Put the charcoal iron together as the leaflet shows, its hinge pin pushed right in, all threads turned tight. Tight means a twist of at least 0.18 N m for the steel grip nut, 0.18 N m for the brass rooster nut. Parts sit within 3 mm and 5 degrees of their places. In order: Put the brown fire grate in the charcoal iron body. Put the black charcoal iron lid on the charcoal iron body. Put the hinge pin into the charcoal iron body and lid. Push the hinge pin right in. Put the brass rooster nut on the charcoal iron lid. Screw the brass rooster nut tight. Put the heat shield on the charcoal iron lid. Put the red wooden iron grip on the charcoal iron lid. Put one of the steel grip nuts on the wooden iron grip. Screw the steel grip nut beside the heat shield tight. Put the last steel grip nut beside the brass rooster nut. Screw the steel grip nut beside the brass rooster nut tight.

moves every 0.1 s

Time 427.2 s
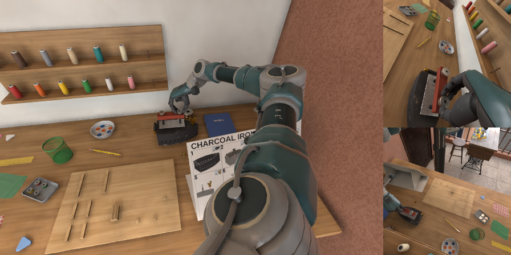C545 R483632412499600500404499527018t513531624i524564625m506565625r490541557l479540552e550562343 E440545

R501500498500531499500t504513496i499492498m500493498r500501499l500501499
R501500498500531500500
R501500498501531500500
R501500498501531499500i498492497r499501499l500501499
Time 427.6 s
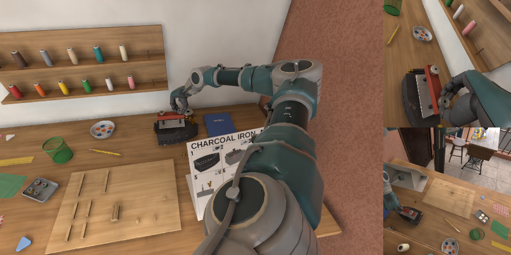C545 R483632412499600500423499564018t515532624i524565626m506565625r490542556l478541551e556557340 E440545

R501500498500531499500
R501500498500531499500
R501500498500531500500
R501499498501531500500
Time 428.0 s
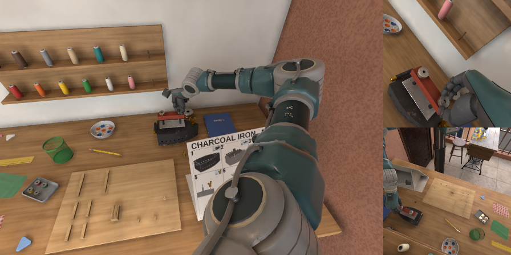C545 R483632411499600499456500590018t515532624i524565625m506564625r490543556l478542551e557557340 E440545

R501499499501531500500
R501499499500531500500
R501499499500531500500t501508497i499493498m500496498r500501500
R500499499500531499500t500508498m500497499
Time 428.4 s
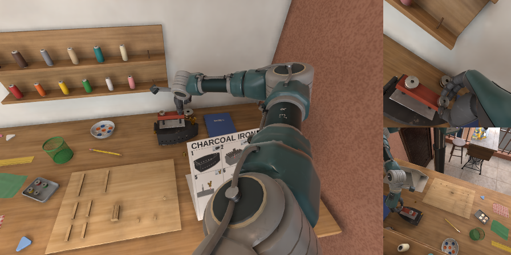C545 R483632411498600499498500600018t516531624i524565625m506563625r490543556l478542551e553560342 E440545

R500498499500530499500
R500498498500530500500e479511509
R501498498501530500500
R501498498501531499500
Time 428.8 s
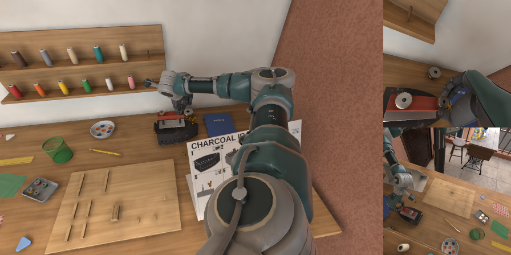C545 R483632411498600500539501592019t515530624i524564625m506563625r490543556l478542550e546564345 E440545

R500499498500530499500
R500499499500530500500
R500498498500529500500
R500498498500521499500t502512497m500498499
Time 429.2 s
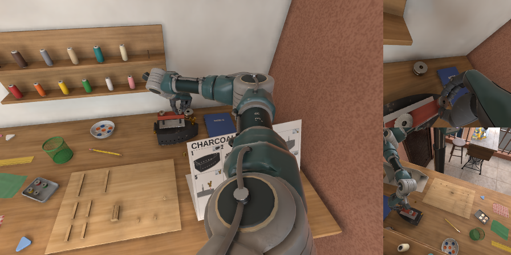C545 R483632411498600500573501569019t514530624i524564625m506563625r490543556l478542550e536569347 E440545

Rt502511497i499495499m500499499
R501498498500502500500
Rt503510497m500498499
Rt503511497i498494498m500497499
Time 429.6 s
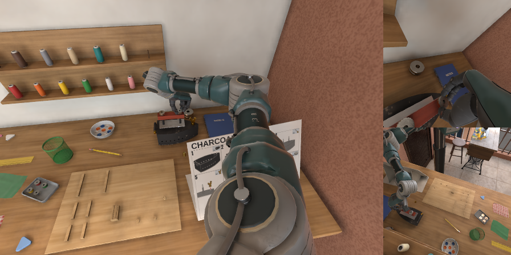C545 R483632411498600500576501566019t515530624i524564625m506564625r490543556l478542550e533570347 E440545

Rt501507498i499496499m500498499
Rt500501500i500499500m500499500
Rt499499500i500501500m500501500
Rt500499500i500502500m500502500
Rt500499500i500502500m500503500
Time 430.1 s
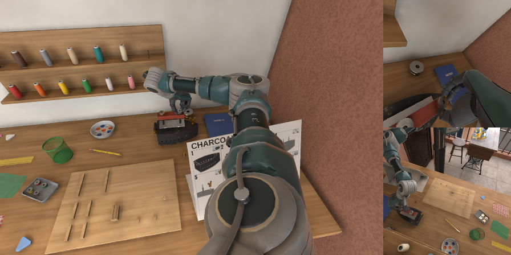C545 R483632411499600500575501566022t515528624i524566625m506564625r490543556l478542550e533570347 E440545

Rt500498500i500503500m500504500
Rt500494500i500505500m500505500r500498502l500499502
Rm500505500r500499504l500499503
Rr500498507l501498506
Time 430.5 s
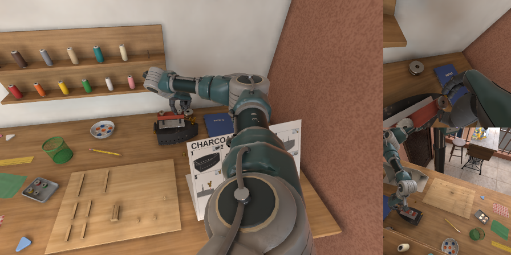C545 R483632411499600500575501566032t514523624i524570625m506570625r490542558l478541552e533570347 E440545

Rt500499500l501499503
R500499498500493500500r500500504
R501500499500475500500r500500502l500500502
R502500499500459500500r500500502l500500503
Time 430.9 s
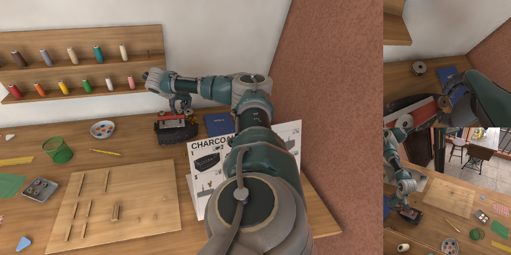C545 R483632411499600500566501575034t514522624i524571625m506571625r490541563l478540556e537569347 E440545

R503499498500452500500l500500502
R501499498500450501500r500500502l500500502
R500499498500450501500r500499501
R500499498500452501500l501500501
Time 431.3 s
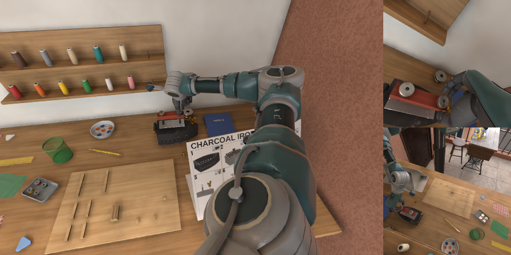C545 R483632411499600499512501599034t514522624i524571625m506571625r490541565l478540559e551561343 E440545

R501499498499455501500l501499501
R501499499499458501500
R500499499500462501500
R500499499500465501500
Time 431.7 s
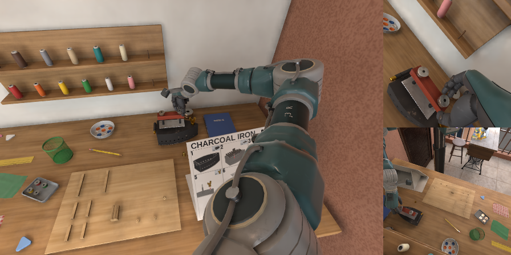C545 R483632411500600499448501585034t514522624i524571625m506571625r490540566l479539560e556557340 E440545

R500499499500467501500
R500498499500468502500
R500498499500467501500
R500498499500467501500
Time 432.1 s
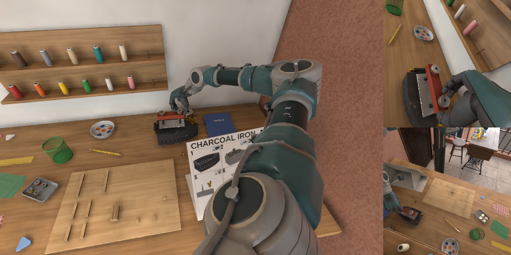C545 R484632412500600499416501554034t514522624i524571625m506571625r490540566l479539560e555558341 E440545

R499498499500462501500
R499498498500456501500
R499498498500452501500e456523516
R499498499501453501500
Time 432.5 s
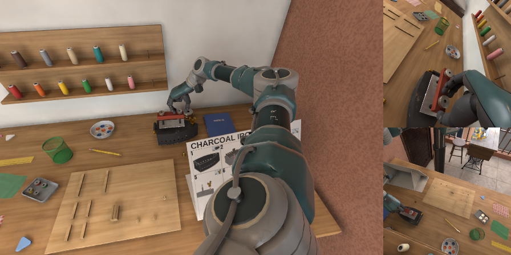C545 R483632412500600499400500500034t514522624i524571625m506571625r490540566l479539560e545565345 E440545

R499497499501463501500
R500499497500481500500
hold
hold
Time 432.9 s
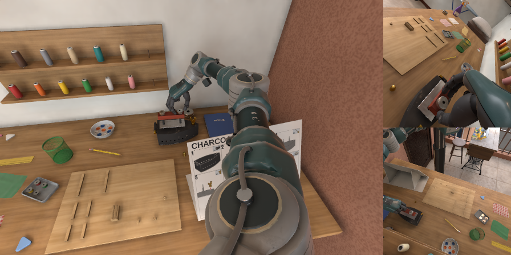C545 R483632412499600500405499467034t514522624i524571625m506571625r490540566l479539560e533569347 E440545

R502499497
Rt501503500i500497500m500498501
R500501497t501509500i500492500m500493501
R500501497t500506500i500494500m500495500
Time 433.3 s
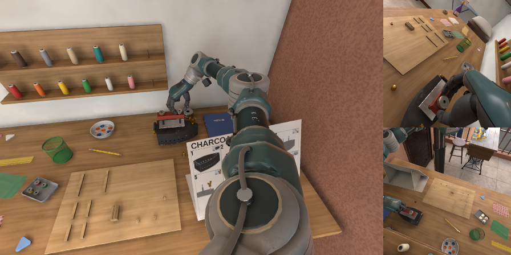C545 R483632412499600500405499468029t515525625i524568625m506569626r490540566l479539560e533569348 E440545

R501501497t501509498i499496499m500496498r500500499l500500499
Rt501518494i498492497m499492496r500500497l500500497
R501499498t503528489i498486496m499487495l501500497
Rt503527489i498485495m499486495r500500497
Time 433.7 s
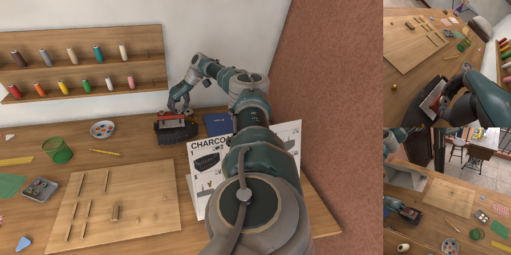C545 R483633412499600500405499468018t516532623i524565625m506565624r490540563l479539557e533569348 E440545

Rr500500497l501501497
hold
Rt502526489r500500497
R500499498500501500500r500501497l500500498
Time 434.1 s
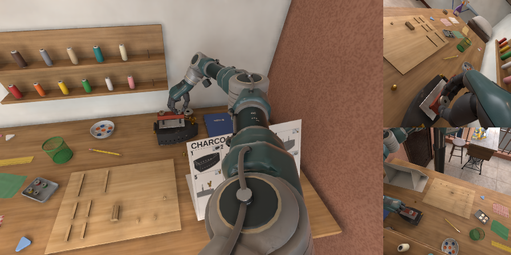C545 R483633412499600500405499468017t516532623i524564625m505564624r490540560l479540554e532569348 E440545

R500499497500511500500
R500499497500523500500r500501498l500500498
R501499497500530500500
R501499497500531500500
